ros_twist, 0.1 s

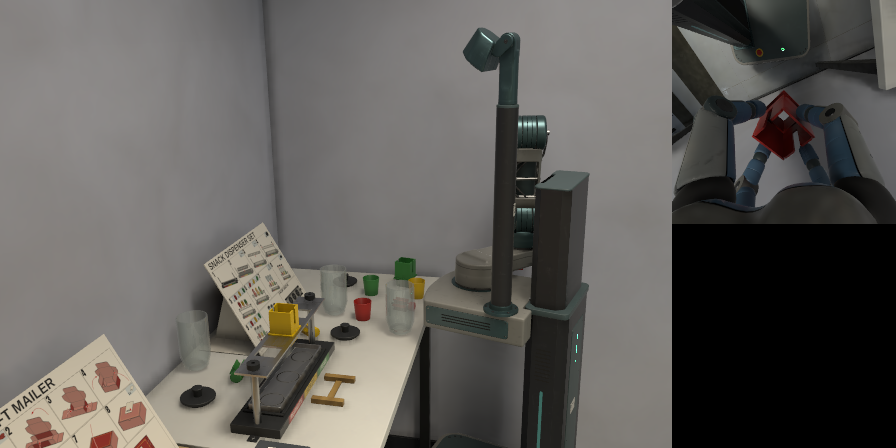R 60 -330 170, 0 0 -100, 61 -79 0, 71, tips 0 -45 158, 36 0 162, 0 45 158, -35 0 162. Base. Camera -565 1707 851, 52 -81 -28, -84 -54 -4

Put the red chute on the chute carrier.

twist: {linear: {x: 0.000, y: 0.000, z: 0.000}, angular: {x: 0.00, y: 0.00, z: 0.00}}
gripper: {position: 0.071}
thumb: {thumb_x: 0.000, thumb_y: 0.000, thumb_z: 0.000}
index: {index_x: 0.000, index_y: 0.000, index_z: 0.000}
middle: {middle_x: 0.000, middle_y: 0.000, middle_z: 0.000}
ring: {ring_x: 0.000, ring_y: 0.000, ring_z: 0.000}
cmd_vel: {linear: {x: 0.008, y: 0.000}, angular: {z: -0.11}}
